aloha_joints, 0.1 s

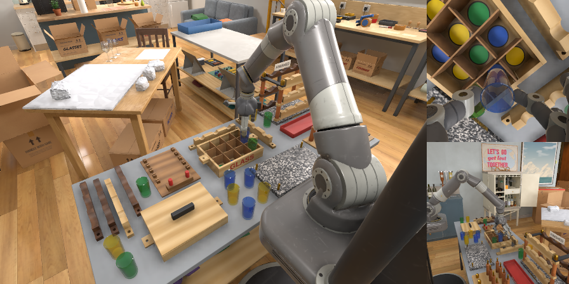R joints 23 40 6 94 -20 51 19, 621 -196 127, 2 -2 -100, 69 -73 3, 42, tips 0 -35 175, 30 98 175, 0 31 178, -30 95 177. Torso joints 796. Base. Camera -80 447 784, 66 -43 -62, -56 -82 -3
[0.408, 0.705, 0.104, 1.648, -0.350, 0.898, 0.327, 0.28, 0.000, -0.035, 0.175, 0.030, 0.098, 0.175, 0.000, 0.031, 0.178, -0.030, 0.095, 0.177, 0.796, 0.000, 0.000, 0.000]

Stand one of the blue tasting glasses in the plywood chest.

[0.403, 0.751, 0.097, 1.653, -0.336, 0.834, 0.350, 0.18, 0.000, -0.020, 0.171, 0.030, 0.098, 0.176, 0.000, 0.010, 0.171, -0.030, 0.094, 0.177, 0.796, 0.000, 0.000, 0.000]
